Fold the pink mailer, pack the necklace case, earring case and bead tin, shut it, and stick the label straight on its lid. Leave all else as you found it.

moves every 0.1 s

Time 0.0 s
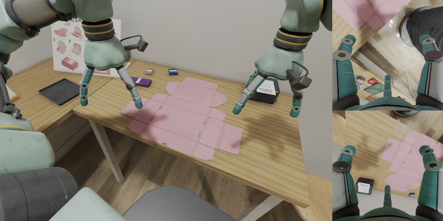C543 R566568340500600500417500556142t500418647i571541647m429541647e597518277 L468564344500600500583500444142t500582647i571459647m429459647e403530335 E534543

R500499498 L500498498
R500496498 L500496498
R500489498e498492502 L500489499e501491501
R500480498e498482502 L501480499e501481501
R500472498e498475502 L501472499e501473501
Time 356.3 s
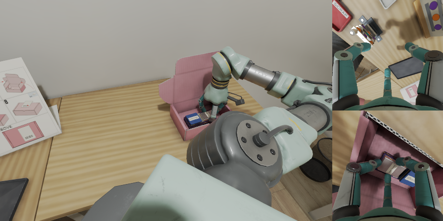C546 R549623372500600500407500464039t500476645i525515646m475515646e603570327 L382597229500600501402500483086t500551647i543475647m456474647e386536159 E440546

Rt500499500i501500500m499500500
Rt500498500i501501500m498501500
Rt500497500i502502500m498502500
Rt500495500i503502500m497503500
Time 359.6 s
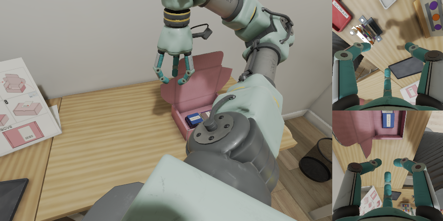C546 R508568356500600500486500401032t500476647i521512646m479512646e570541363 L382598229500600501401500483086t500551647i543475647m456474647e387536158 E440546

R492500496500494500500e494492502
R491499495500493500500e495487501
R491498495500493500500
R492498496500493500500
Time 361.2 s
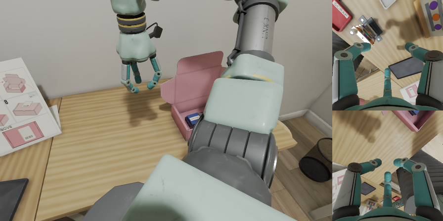C546 R481568347501600500551500414032t500476647i521512646m479512646e553511361 L382598229500600501402500483086t500551647i543475647m456474647e387536158 E440546

R425499471499445501500e419460495
R424499470499444501500e416469492
R424499471499443501500e416479490
R426499472499444502500
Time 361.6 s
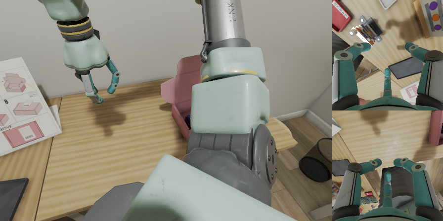C546 R455568337501600500593499464032t500476647i521512646m479512646e525498359 L382597229500600501402500483086t500551647i543475647m456474647e387536158 E440546

R437499476499452501500
R451499481500463501500
R471498489500477501500
hold
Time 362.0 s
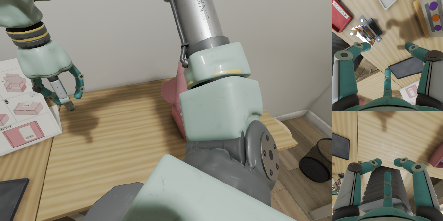C546 R440568332501600500600499504032t500476647i521512646m479512646e506495354 L383598229500600501401501483086t500551647i543475647m456474647e387536158 E440546

R498498499
hold
hold
hold
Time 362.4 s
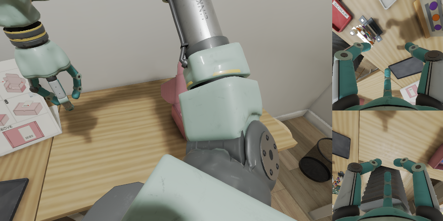C546 R439568331500600500600500507032t500476647i521512646m479512646e504495353 L383597229500600501402500483086t500551647i543475647m456474647e387536158 E440546

hold
hold
R502499501
hold
hold
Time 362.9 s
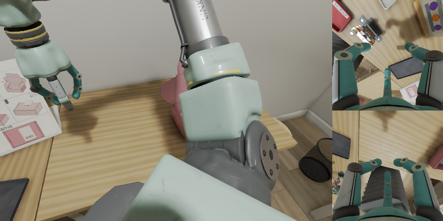C546 R439568331500600500600500507032t500476647i521512646m479512646e505495354 L383598229500600501402501483086t500551647i543475647m456474647e387536158 E440546

hold
hold
B499499498
B497494490
B493486479
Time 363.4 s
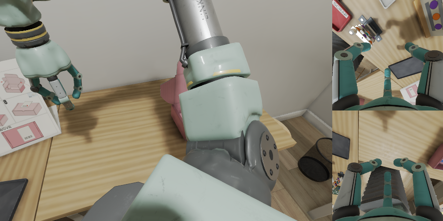C546 R439568332501600500600499507032t500476647i521512646m479512646e506495354 L383598229501600501402501483086t500551647i543475647m456474647e388536159 E440546

B489477466
B484470454
B480464444
B477458435
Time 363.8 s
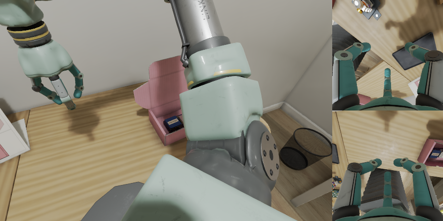C546 R440568332501600500600499507032t500476647i521512646m479512646e507496354 L383598230500600501401501483086t500551647i543475647m456474647e388536159 E440546

B474454428
B472451423
B470450420
B470448418
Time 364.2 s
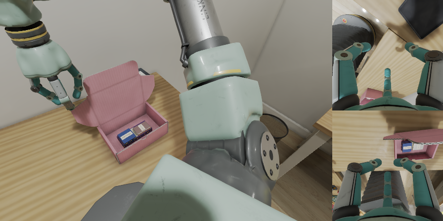C546 R439568331500600500600500507032t500476647i521512646m479512646e506495353 L383598229500600501401501483086t500551647i543475647m456474647e388536158 E440546

B470448418
B472450420
B473453425
B476457432
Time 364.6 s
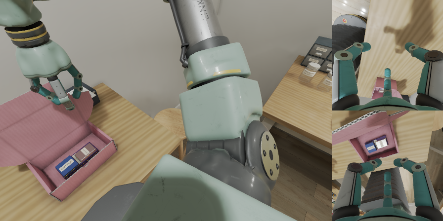C546 R439568331500600499600500507032t500476647i521512646m479512646e510495354 L383597229500600501401500483086t500551647i543475647m456474647e387536162 E440546

B479462441
B482468450
B486475460
B491482472
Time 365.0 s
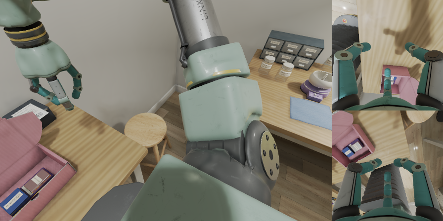C546 R439568331500600499600500507032t500476647i521512646m479512646e504495353 L382597229500600501402500483086t500551647i543475647m456474647e386536157 E440546

B495490485
hold
hold
hold
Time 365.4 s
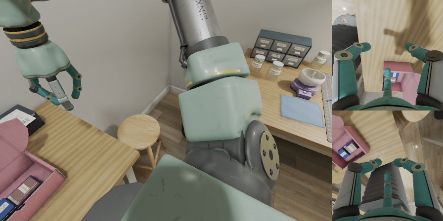C546 R438568331500600500600500507032t500476647i521512646m479512646e504495353 L382598229500600501402501483086t500551647i543475647m456474647e387536158 E440546

hold
hold
hold
hold
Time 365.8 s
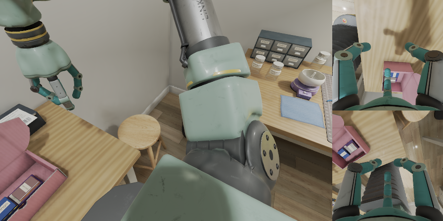C546 R439568332500600500600500507032t500476647i521512646m479512646e505495354 L383598229500600501401501483086t500551647i543475647m456474647e387536158 E440546

hold
hold
E508500
E530500
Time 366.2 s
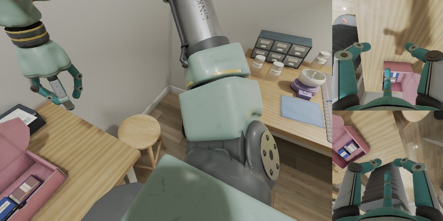C546 R439568332500600500600500507032t500476647i521512646m479512646e505495354 L383598229500600501401501483086t500551647i543475647m456474647e387536158 E440546

E562500
E597500
E623500
E636500
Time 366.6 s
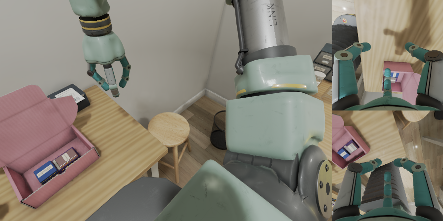C546 R474568347500600500597500474032t500476647i521512646m479512646e543495346 L387598268501600501401501516086t500551647i543475647m456474647e369536200 E459546

E633500
E615500
E583500
hold
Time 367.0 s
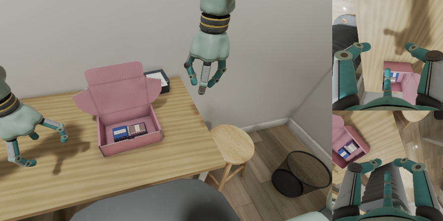C546 R532568347500600500572500431032t500476647i521512646m479512646e593495312 L418598320501600501421501561086t500551647i543475647m456474647e369536269 E488546

hold
hold
hold
hold
hold
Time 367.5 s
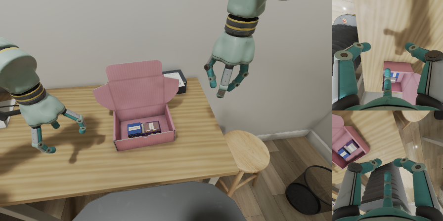C546 R540568344500600500567500425032t500476647i521512646m479512646e598495306 L425598326501600500426501567086t500551647i543475647m456474647e372536278 E492546

hold
R501499499
R504497500501501500500
R510494502501502500500
R519490505503504501500
R528486507504506501500e515497485
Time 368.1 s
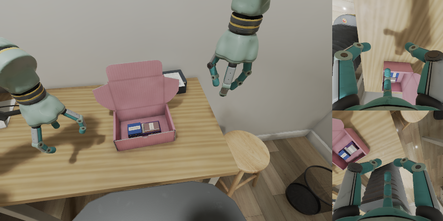C546 R542567345500600500566500424032t500476647i521512646m479512646e600495304 L425598326501600500426501567086t500551647i543475647m456474647e372536278 E492546

R538483508505509502500e520495478
R546480508505511502500e524496473
R554479508506512503500e529499469
R561478506506513504500e533502465
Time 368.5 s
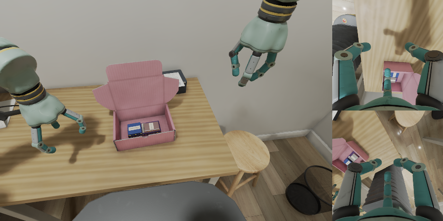C546 R557560349497600507556507417032t500476647i521512646m479512646e609494295 L425597326501600500426501567086t500551647i543475647m456474647e372536278 E492546

R566479503506514505500e536506461
R570481499506514507500e537511459
R571486496506514508500e538517458
R571492492506513509500e538524458
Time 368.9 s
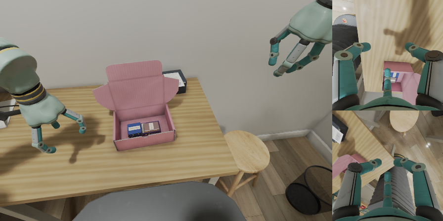C546 R578555350492599514542516411032t500476647i521512646m479512646e623498280 L425598326501600500426501567086t500551647i543475647m456474647e372536279 E492546

R568499489505513511500e536530460
R563507487504511512500e534536463
R556515487504510513500e531541468
R547521488503507514500e528546474
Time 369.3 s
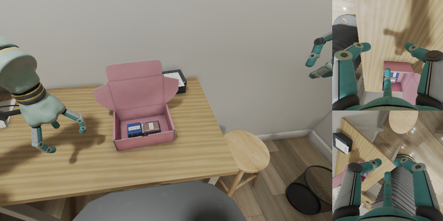C546 R603555346479595523524528407032t500476647i521512646m479512646e635510266 L425597326501600500426501567086t500551647i543475647m456474647e371536279 E492546

R537527490502505515500e524549481
R527531493501503515500e519549490
R517534497501501514500
R508534501501499513500
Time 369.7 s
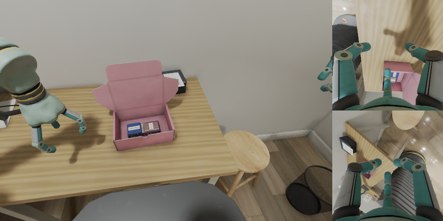C546 R613566345463589526513533407032t500476647i521512646m479512646e643528260 L425597326501600500426500567086t500551647i543475647m456474647e371536279 E492546

R500533504501497512500e507544506
R494530506501496511500e505544510
R489527507501495510500e502541513
R485523508501494508500
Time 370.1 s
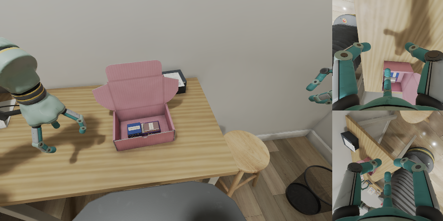C546 R612577347450582526512536408032t500476647i521512646m479512646e645542263 L425598326501600500426500567086t500551647i543475647m456474647e371536279 E492546

R484520507501494506500
R484515507501495505500e498526515
R486511506501496504500e498518513
R489507504501497503500
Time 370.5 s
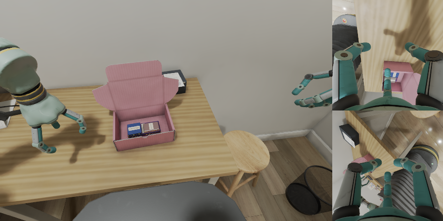C546 R607584350442579523516538409032t500476647i521512646m479512646e644551267 L425598326501600500426500567086t500551647i543475647m456474647e371536279 E492546

R492504502501498502500
hold
hold
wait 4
R498498497
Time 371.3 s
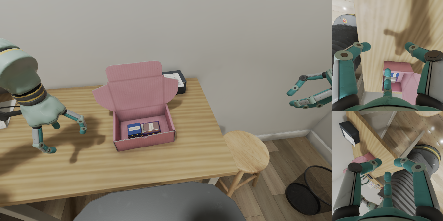C546 R605585351441577522516539409032t500476647i521512646m479512646e644553268 L425598326501600500426500567086t500551647i543475647m456474647e371536279 E492546

hold
hold
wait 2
R498499498
R496501500500499501500
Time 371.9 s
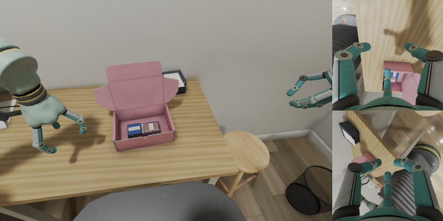C546 R605585351441577522516539409032t500476647i521512646m479512646e644552268 L425598326501600500426500567086t500551647i543475647m456474647e371536279 E492546

R492504502500497502500
R487507506501495503500e496514514
R481509509501494503500e494515517
R474510512502492504500e491518524
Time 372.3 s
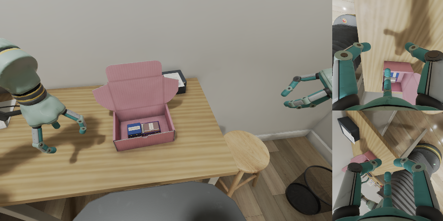C546 R602587352438576520519540410032t500476647i521512646m479512646e643556272 L425598326501600500426500567086t500551647i543475647m456474647e371536279 E492546

R467510515502490505500e488520530
R459510518503488505500e484521537
R452508521503486504500e480517542
R446504522504484502500e476512547
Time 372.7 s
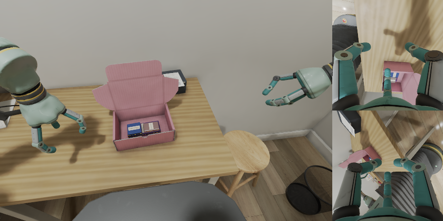C546 R591590358432572514527543414032t500476647i521512646m479512646e638562282 L425597326501600500426500567086t500551647i543475647m456474647e371536279 E492546

R441500523505482501500e472506550
R438495523506481499500e469499551
R436490521506480497500e465491553
R436485519507480495500e462485552
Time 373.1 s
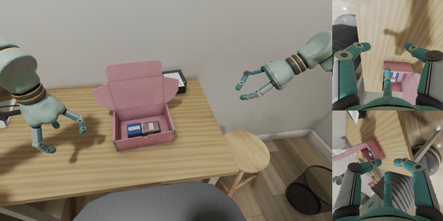C546 R568590367430571501547548426032t500476647i521512646m479512646e628562299 L425598326501600500426500567086t500551647i543475647m456474647e371536279 E492546

R437481517508480493500e460478549
R441479515509481492500e460472544
R447477512510482490500e460467540
R453475510510484489500e461464534 Le501501502
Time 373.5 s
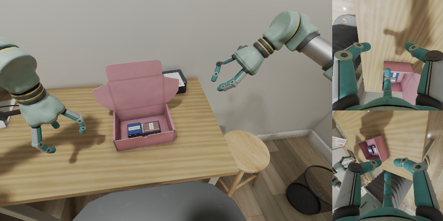C546 R549585371436576493565549442032t500476647i521512646m479512646e615553314 L425597326501600500426500567086t500551647i543475647m456474647e372536278 E492546

R460475508509485489500e463463527
R466476506509487489500e464464524
R474479505508489490500e469469518
R479481504507492491500e474471512
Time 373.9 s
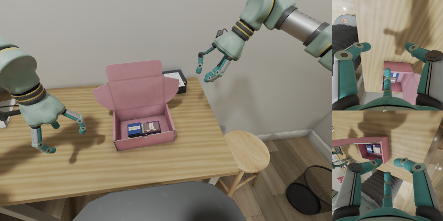C546 R535577375450586492581544462032t500476647i521512646m479512646e604541322 L425598325501600500426501567086t500551647i543475647m456474647e372536278 E492546

R485485502505494493500
R490489501504496495500
R495493500
hold
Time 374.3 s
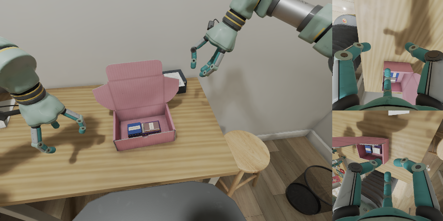C546 R531573376456590493586540469032t500476647i521512646m479512646e599534325 L425597325501600500426501567086t500551647i543475647m456474647e372536278 E492546

hold
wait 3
R501499499
R502499499
hold
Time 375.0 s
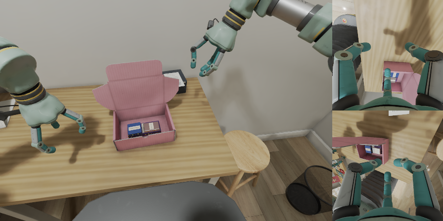C546 R531572376456590494586540469032t500476647i521512646m479512646e599534325 L425597326501600500426501567086t500551647i543475647m456474647e372536278 E492546

hold
hold
hold
R496499500 L499487504503517496500t500492500i493504500m506504500
R492500501 L497475510506534492500t500488500i490506500m510506500
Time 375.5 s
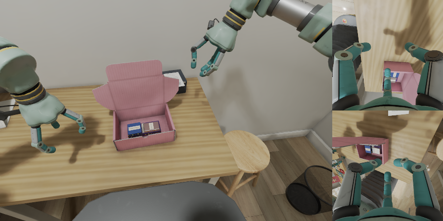C546 R531573376456590493586540469032t500476647i521512646m479512646e599534325 L425597326501600500426501567085t500551647i543475647m456474647e372536278 E492546

R488501502500501500500 L496466516509548489500t500488500i490506500m510506500
R488502502 L496466519510551489500t500488500i490506500m511506500
R488502503 L500469524512551489500t500488500i490506500m511506500
R489503503499501499500 L505473531513550490500t500488500i490506500m511507500
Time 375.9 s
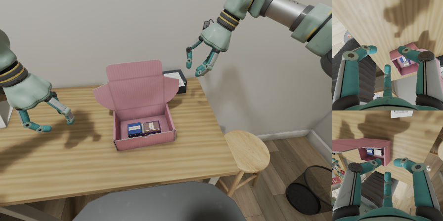C546 R527573378456590494586540468032t500476647i521512646m479512646e596535326 L424586333518598506478497598052t500533647i529483647m470483647e370533274 E492546

R489502503 L511478540515550491500t500497499i496502499m505503498
R488502503 L515482547517549492500t500488496i485509494m516509494
R489502503500501500500 L519485553519548493500t500498499i498501499m503502499
R489502503 L520487555519546493500t500491497i489506496m511506496
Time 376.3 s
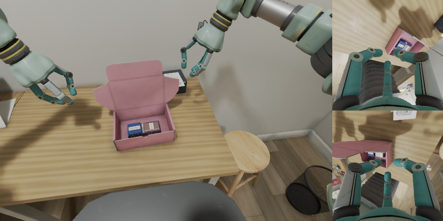C546 R523575379457590493586539467032t500476647i521512646m479512646e591535328 L429579348533594510535479591026t500522644i518490644m483490644e375532282 E492546

R489502502 L519490548517539494500t500502502i503498503m496498503
R489501502500501500500 L515492537513529495500t500497500i495503499m505503499
R488501502499501500500 L509496520509517498500t500505502i505497502m495497502
R488501502 Lt500503502i504498502m496497502
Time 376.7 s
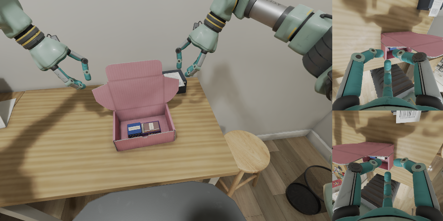C546 R519576380457590493586539466032t500476647i521512646m479512646e588535329 L434576363542590510564463567023t500521645i516490644m484491645e383533291 E492546

L501498500502502500500m495497502
hold
hold
hold
hold
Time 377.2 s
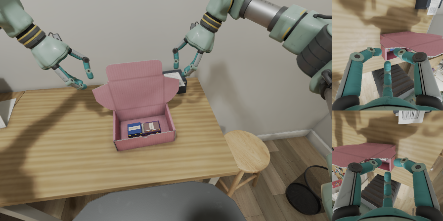C546 R517576381457590493586538466032t500476647i521512646m479512646e586535330 L435576363542590511565461565032t500524647i521488647m479488646e383533292 E492546

hold
hold
L500499499
hold
L501499500
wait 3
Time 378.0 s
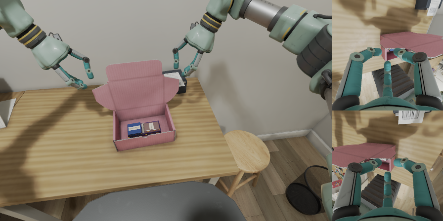C546 R517576381457590493586538466032t500476647i521512646m479512646e586535330 L435576363542590511565461565032t500524647i521488647m479488646e383533292 E492546

R496507497 L505507499
R493516496 L509515500500501500500
R490523496 L512522501
R489524497 L512523502
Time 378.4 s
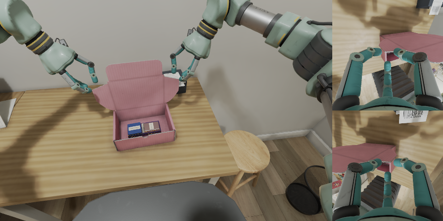C546 R515581380457590493586538466032t500476647i521512646m479512646e586538331 L437581364543590510566462565032t500524647i521488647m479488646e384536293 E492546

R489522497 L512522502
R490520496 L511520501501500500500
R494513497 L508513500
hold
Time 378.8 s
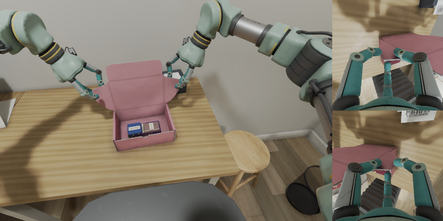C546 R512588379457590493586538466032t500476647i521512646m479512646e585543331 L441588365543590511566461565032t500524647i521488647m479488646e385540295 E492546

hold
hold
Rt500504500i497498500m503498500 Lt500494499i496502500m503502500
R500499499t500505500i496498500m504498500 L500499499m504502500
Rt500505500i496498500m504497500 Lt500494500i495503500m504503500
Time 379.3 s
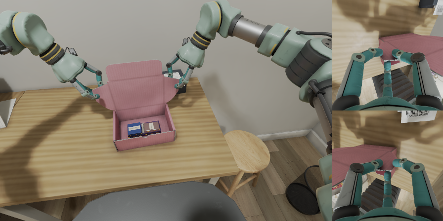C546 R511589380457590493586538466025t500480647i518511646m482511646e585543332 L441588365543590511566461565025t500519646i518490647m482489647e385540295 E492546

Rt500505500i496498500m504497500 Lt500496500i495503500m504503500
Rt500505500i496497500m504497500 Lt500496500i495503500m504503500
Rt500505500i496497500m504498500 Lt500495500i495503500m504502500
Rt500505500i496497500m504498500 Lt500495500i495503500m505502500
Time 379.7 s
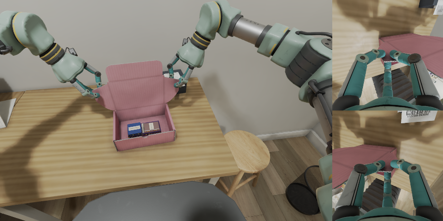C546 R511589380457590493586538466014t500486647i514508647m487508647e584543332 L441589365543590511566461565013t500513647i512493647m487492647e385540295 E492546

Rt500505500i496498500m504498500 Lt500495500i495503500m505502500
Rt500505500i495498500m504498500 Lt500495500i495503500m505503500
Rt500501500i495498500m504497500 Lt500495500i495503500m505503500
Ri495497500m505497500 Lt500499500i498501499m502501499
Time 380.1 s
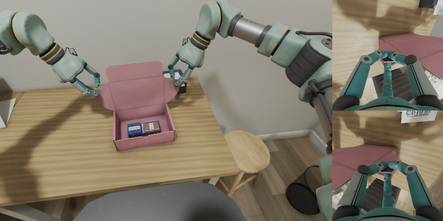C546 R511589380457590493586538466006t500489647i509505647m490506647e584543332 L441588365543590511566461565004t500509647i508496648m490494648e385540295 E492546

Ri495497500m500500499 Lt500495496i492504494m509505494
Rt500502499i498499499m502499499 Lt500489493i485508489m516509489
Rt500508496i491496494m510495494 L501499499t500486491i482509487m519512486
Rt500513493i485492489m517491490 Li483508489
Rt500515492i482490487m521488486 Lt500487493
Rt500513493i483491488
hold
